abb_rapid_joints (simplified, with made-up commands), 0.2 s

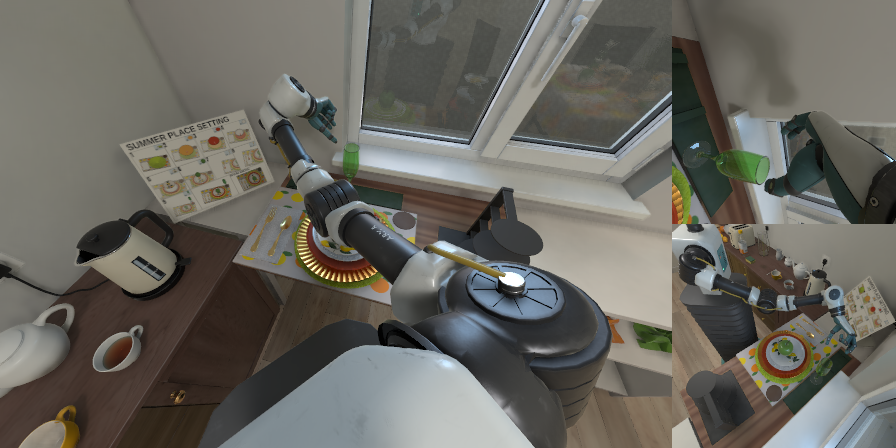R joints 60 3 47 -45 -82 7, 635 -409 286, -28 -57 -77, 89 -45 1, 74, tips 15 3 125, 23 91 125, 6 91 125, -10 40 66, -22 39 60. Torso joints 451. Base. Camera 49 -46 682, 52 -33 -79, -54 -84 0
MoveAbsJ [60.4,3.4,46.8,-44.7,-81.6,6.8], v10, fine, tool0;
g_MoveTo 73.9;
Set_thumb [14.8,2.5,124.7];
Set_index [23.2,91.3,125.3];
Set_middle [6.3,91.5,125.3];
Set_ring [-9.7,40.2,66.3];
Set_little [-21.5,39.1,59.9];
Set_torso [451.3];
Set_base [0.0,0.0,0.0];

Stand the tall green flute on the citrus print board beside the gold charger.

MoveAbsJ [62.1,3.3,42.2,-45.0,-79.8,8.4], v200, fine, tool0;
g_MoveTo 74.0;
Set_thumb [14.9,2.8,123.9];
Set_index [23.2,91.5,125.3];
Set_middle [6.3,92.1,125.3];
Set_ring [-9.7,40.2,66.4];
Set_little [-21.4,39.1,60.0];
Set_base [-15.9,3.9,-2.2];
